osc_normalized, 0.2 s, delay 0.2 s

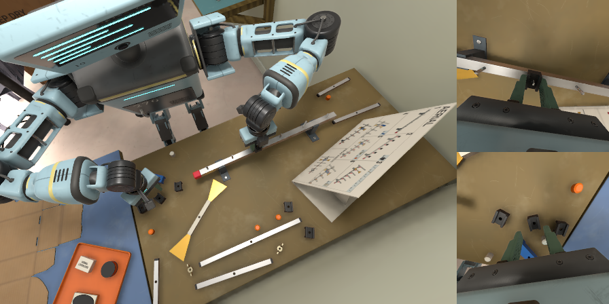R 435 -115 73, 0 -1 -100, 61 -79 1, 43. L 386 295 98, 0 0 -100, -11 99 0, 27. Base. Camera 692 155 779, -42 4 -91, 29 95 -9

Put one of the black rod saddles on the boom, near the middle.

[0.000, 0.000, 0.000, 0.000, 0.000, 0.000, 0.21, -0.001, 0.002, -0.021, 0.000, 0.000, 0.000, 1.00, 0.000, 0.000, 0.000]
